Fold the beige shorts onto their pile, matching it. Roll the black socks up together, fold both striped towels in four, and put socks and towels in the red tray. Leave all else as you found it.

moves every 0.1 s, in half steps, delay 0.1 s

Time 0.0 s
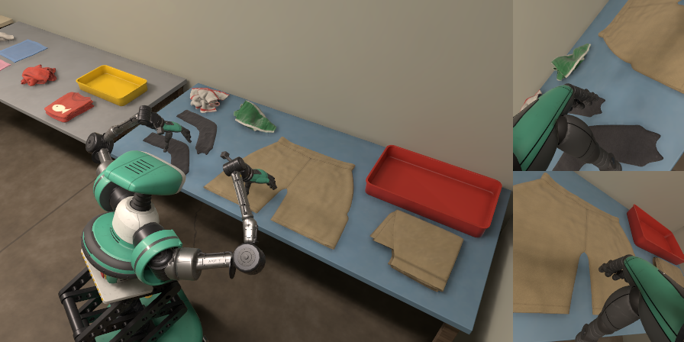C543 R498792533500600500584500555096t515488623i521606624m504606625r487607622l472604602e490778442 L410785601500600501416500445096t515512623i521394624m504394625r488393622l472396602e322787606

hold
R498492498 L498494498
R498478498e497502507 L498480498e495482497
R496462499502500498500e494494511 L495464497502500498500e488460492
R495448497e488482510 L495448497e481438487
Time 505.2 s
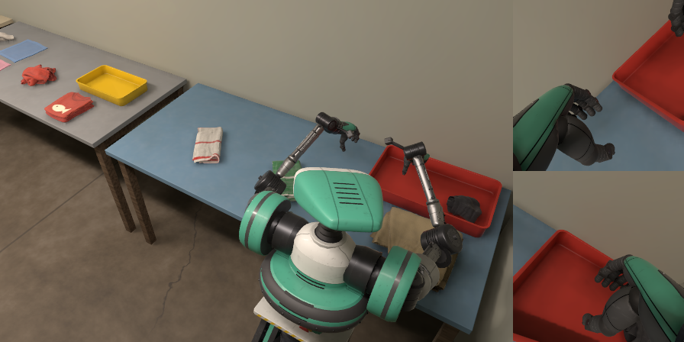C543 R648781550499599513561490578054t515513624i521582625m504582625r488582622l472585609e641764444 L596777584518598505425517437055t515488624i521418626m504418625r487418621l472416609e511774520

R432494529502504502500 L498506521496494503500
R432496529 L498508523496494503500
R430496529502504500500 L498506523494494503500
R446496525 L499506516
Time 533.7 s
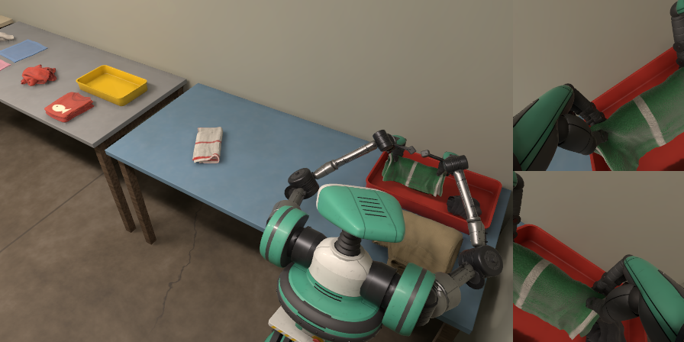C543 R678779538502597523551479584002t519536625i521556627m505551627r487547622l473549609e669773429 L642779562522597510441521422003t512467625i522449626m504448627r487451623l473451610e542775523

R509538515498500500500 L511536514
R509534515 L511532516498500500500
R511530516 L509530517
R511528516 L511528516
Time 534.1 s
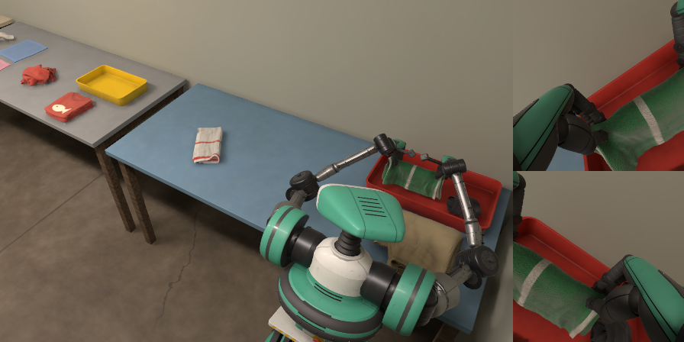C543 R680786541501598522551481584002t519536625i521556627m505551627r487547622l473549609e668775430 L644786566520598509441520422003t512467625i522449626m504448627r487451623l473451610e543778522

R512524518 L511526516
R512524518 L512522518502500500500
R514520518502500500500 L512522520
R514520518 L512520520
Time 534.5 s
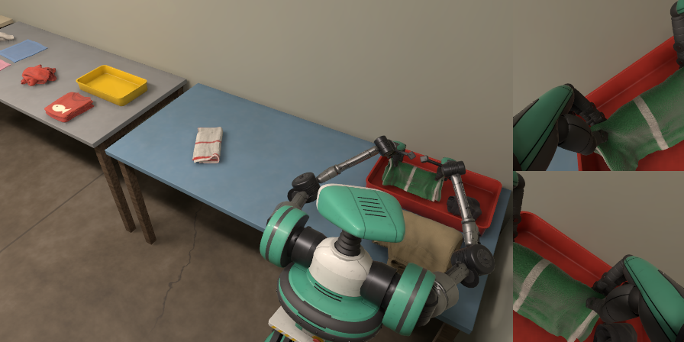C543 R682792545501598522551481584002t519536625i521556627m505551627r487547622l473549609e666777433 L647792569520597509441520422003t512467625i522449626m504448627r487451623l473451610e545779521

R514520520 L514520520
R514520520502500498500 L514518520502500498500
R512520520504500497500 L512520520504500497500
R514520518504500497500 L512520518504500497500
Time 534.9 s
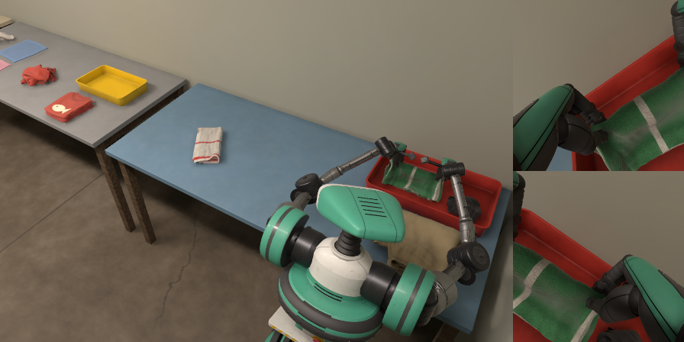C543 R685796549502597523550479584002t519536625i521556627m505551627r487547622l473549609e664777436 L650796573521597510441521422003t512467625i522449626m504448627r487451623l473451610e548779520

R514522518504500497500 L514520518506500497500
R514522520506500497500 L514520520506500497500
R512522520507500497500e494500509 L514520520505500495500
R512520520507500497500 L512520520505500495500
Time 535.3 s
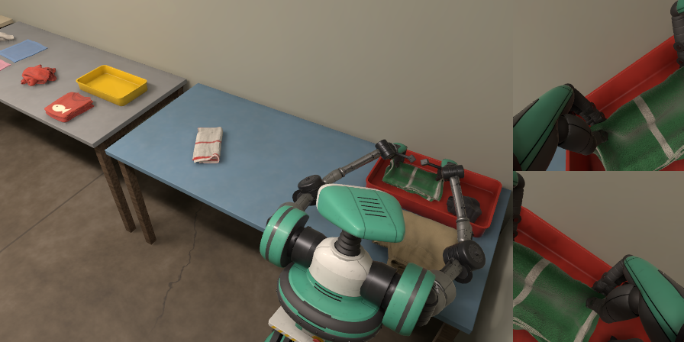C543 R688800553503596526550476583002t519536625i521556627m505551627r487547622l473549609e662778438 L652801578523597513441524423003t512467624i522449626m504448627r487451623l473451610e551779518

R514518520506500497500 L512520520505498495500
R512520520506500497500 L512520518506498497500
R514520518505500495500 L514520518506500497500m502518490
R511518516507500495500 L512518518507500495500
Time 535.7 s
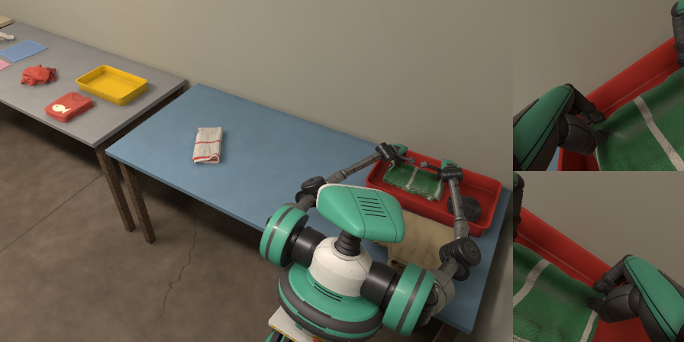C543 R691805558505595530549471582002t519536624i521556627m505551627r487547622l473549609e659778440 L655805582525595516442528423003t512467624i522449626m504448627r487451623l473451610e553780517

R513518516507500495500 L512516518507500495500
R512518518507500497500 L512516518507500495500
R512516520507500497500 L512516518507500495500
R512516518509500496500 L511518516507500495500
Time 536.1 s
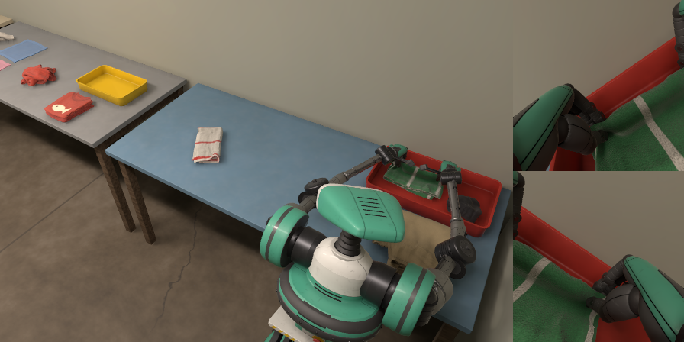C543 R694809561508594534548466581002t519537624i521556627m505551627r487547622l473549609e657779443 L658808586529594520443534425003t512467624i522449626m503448628r487451623l473451610e556780515

R512514518509500494500 L512516518507500495500
R511516516507500495500 L513514516507500495500t509454475
R511514516507500495500 L511512516507500495500
R511514514507502495500 L509514515507500495500
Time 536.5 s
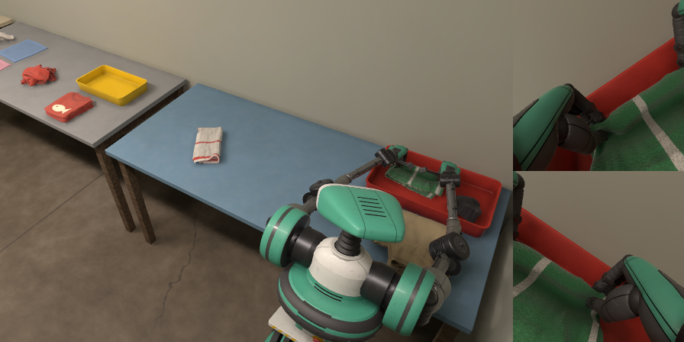C543 R696812565511592539547461579002t519537624i521556627m505551628r487547622l473549609e653779446 L660812589532592525444539427003t512467624i522449626m503448628r487451623l473451610e561779512

R506510509506502497500 L506510511i496528485
hold
R502502500
hold
